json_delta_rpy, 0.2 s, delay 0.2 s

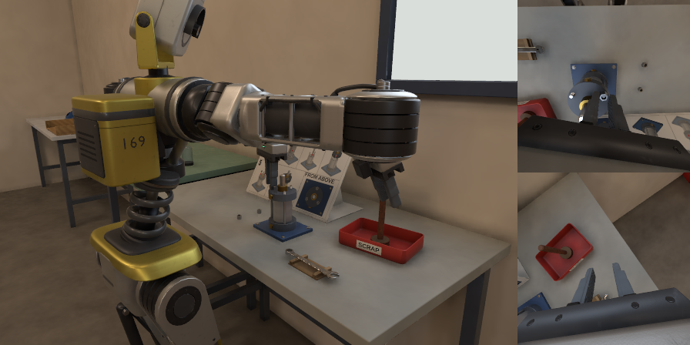R 361 -378 199, 37 -18 -91, -45 -89 0, 32. L 385 13 150, 0 0 -100, 32 95 0, 17. Base. Camera -364 -765 473, 64 72 -26, 74 -67 -2

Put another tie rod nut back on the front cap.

{"left": {"position": {"x": 12.4, "y": 18.7, "z": 5.7}, "rotation": {"roll": 0.0, "pitch": 0.0, "yaw": 17.3}, "grip": 0.20}}
